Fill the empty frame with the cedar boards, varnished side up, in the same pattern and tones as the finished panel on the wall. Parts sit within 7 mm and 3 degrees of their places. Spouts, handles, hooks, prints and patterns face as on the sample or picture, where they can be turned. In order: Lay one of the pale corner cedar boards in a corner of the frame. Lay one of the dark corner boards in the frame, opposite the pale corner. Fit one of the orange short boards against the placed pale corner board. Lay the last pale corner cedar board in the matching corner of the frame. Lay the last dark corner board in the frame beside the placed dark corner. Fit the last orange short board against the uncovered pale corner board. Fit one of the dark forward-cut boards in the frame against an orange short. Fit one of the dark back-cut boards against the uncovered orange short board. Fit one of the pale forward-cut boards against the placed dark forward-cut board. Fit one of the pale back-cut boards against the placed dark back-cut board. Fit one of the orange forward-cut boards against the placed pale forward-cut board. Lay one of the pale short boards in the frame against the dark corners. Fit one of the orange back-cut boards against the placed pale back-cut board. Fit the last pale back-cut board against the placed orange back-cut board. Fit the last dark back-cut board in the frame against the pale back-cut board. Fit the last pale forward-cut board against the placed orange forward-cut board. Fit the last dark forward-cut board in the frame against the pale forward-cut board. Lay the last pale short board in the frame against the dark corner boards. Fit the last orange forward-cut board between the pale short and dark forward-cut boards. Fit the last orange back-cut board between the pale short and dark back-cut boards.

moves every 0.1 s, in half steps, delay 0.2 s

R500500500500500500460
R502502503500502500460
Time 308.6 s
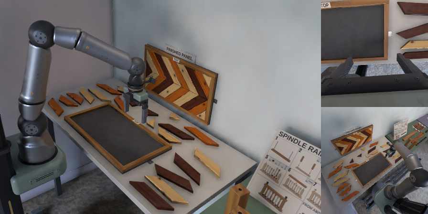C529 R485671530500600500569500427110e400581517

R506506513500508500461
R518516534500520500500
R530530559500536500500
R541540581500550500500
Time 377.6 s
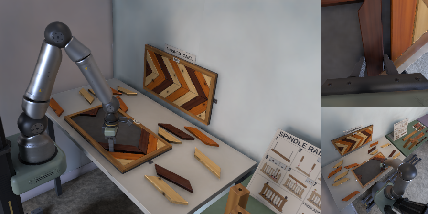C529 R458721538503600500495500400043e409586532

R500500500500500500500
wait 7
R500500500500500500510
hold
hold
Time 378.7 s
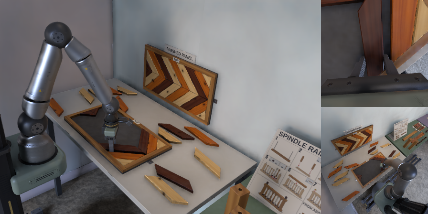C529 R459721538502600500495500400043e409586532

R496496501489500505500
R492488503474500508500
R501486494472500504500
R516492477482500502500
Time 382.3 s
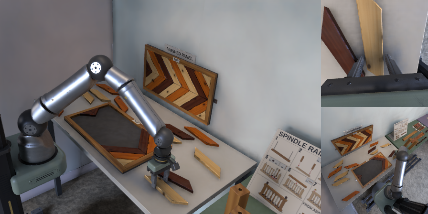C529 R515722483500600500424500435053e451612519

hold
hold
R500500500500500500460
R500500500500500500460
R500500500500500500460
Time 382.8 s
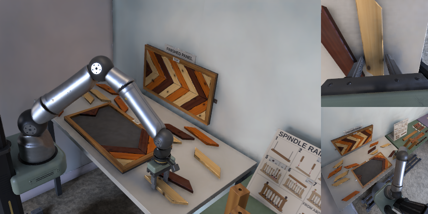C529 R515723483500600500424500435053e452612519

R500500500500500500490
R500494500500500500490
R500480500500500500490
R499468506500502500500
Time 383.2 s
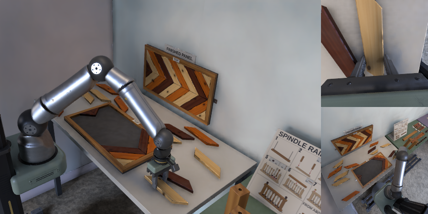C529 R515723483500600501424500435043e451612519

R496460515500504500500
R488460539500508500500
R474466573500516500500
R464476601498522501500
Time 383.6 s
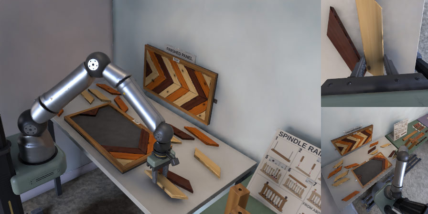C529 R514715487500600501421501438043e447607522

R460486617498526501500
R461494622500528500500
R457498624500528500500e449482565
R456500622500528500500e449486565
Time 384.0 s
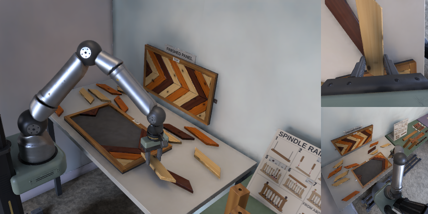C529 R505711511500600500411500454043e435600536

R457500624501528502500
R458500621501528502500
R459500623500528500500
R457500624502528499500
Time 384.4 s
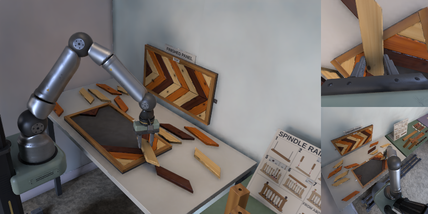C529 R495711538500600500403500475043e424598549

R456502622502528499500
R459508616500526500500
R463514608500524500500
R472516585500518500500
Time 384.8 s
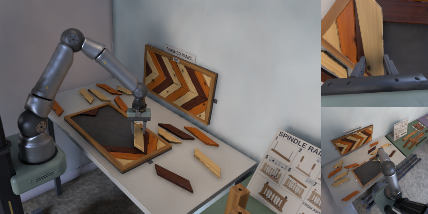C529 R485712565500600500400500495043e413598560

R483514550500510500500
R493510522501506502500
R497504507
hold
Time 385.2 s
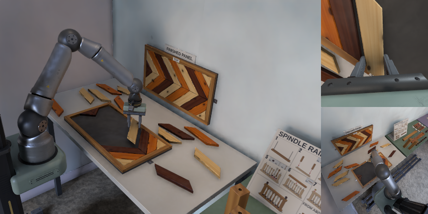C529 R481715578500600500400500505043e410601566

R500500500
hold
R500506500
R502516499501500497500
R502522499
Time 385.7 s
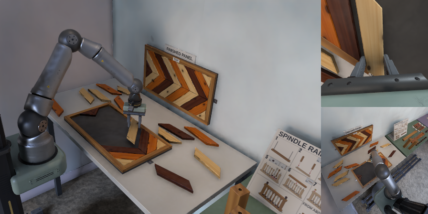C529 R481716578500600500400500506043e410601566

R500520500
R500516500
R499512498
R500506500
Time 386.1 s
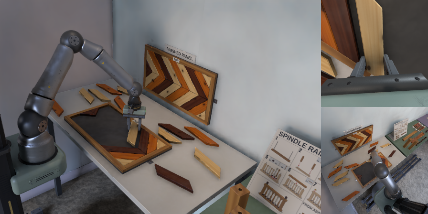C529 R481720578501600501400501506043e412603568

hold
hold
hold
R500502500500500500510
R500502500500500500509
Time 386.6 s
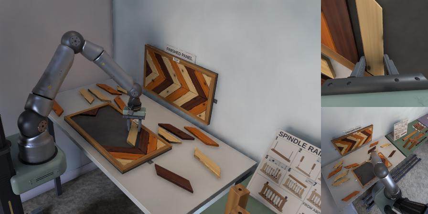C529 R481721578501600500400501506043e412603568

hold
hold
R499494503499500491500
R499486506498500475500
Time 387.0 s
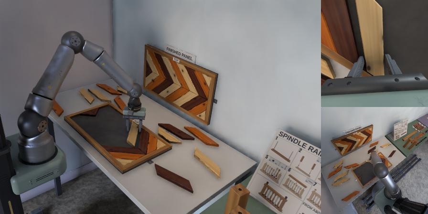C529 R481721578501600500400501506052e412604568

R504486499497500473500
R517492486498500482500
R524498479499500491500
R522500478
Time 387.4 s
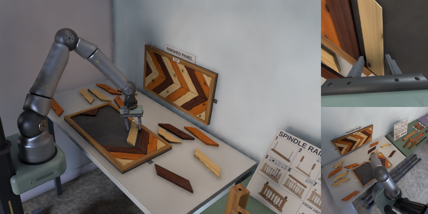C529 R483719578517599499402517505052e406601568

R516500487
R510500493
hold
R504500499
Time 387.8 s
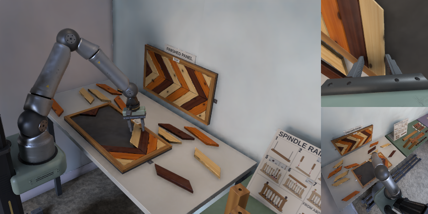C529 R486719575518598499402518505052e408601567

R500498500
R494494502500500500500
R492484503502500506500
R495474503501500516500
R500466500502500521500
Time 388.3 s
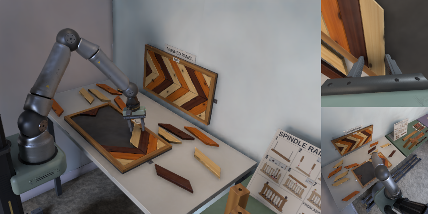C529 R485718575517599499402517505052e408600566

R500464500500500522500
R499472498501500516500
R500488500501500509500
hold
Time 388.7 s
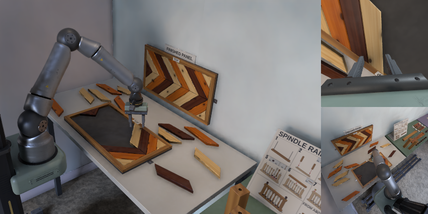C529 R485710575503600500400503505052e410600564

hold
hold
B500496500
B500484500
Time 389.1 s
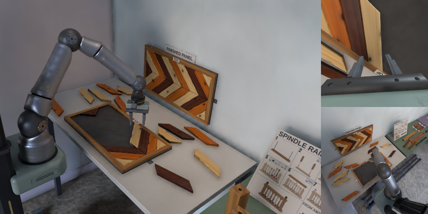C529 R485710575500600500400500506052e411600564

B499468500
B498455500
B499449500
B499453500
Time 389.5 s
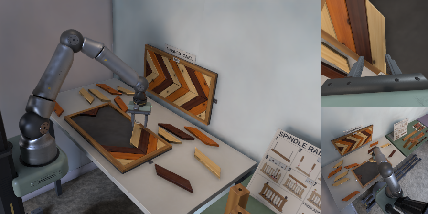C529 R491710568500600500400500506052e419600555

B499463500
B500479500
hold
hold
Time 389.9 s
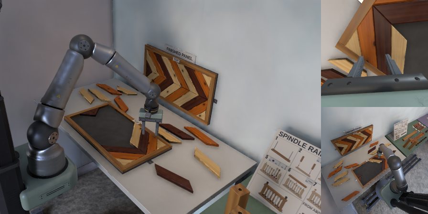C529 R504710553500600500400500506052e430600542

hold
hold
hold
hold
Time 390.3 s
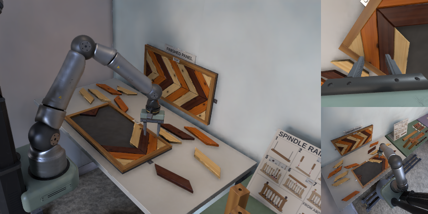C529 R504710554500600500400500506052e430600543

R509500496500498500500
R522502490500494500500
R550506481500484500500
R578508470500476500500
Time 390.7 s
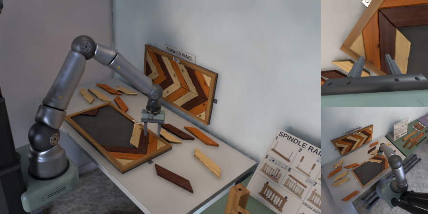C529 R506710553500600500400500503052e432601543

R599510461500470500500
R607510458500468500500
R610512456500466500500
R610512456502466499500
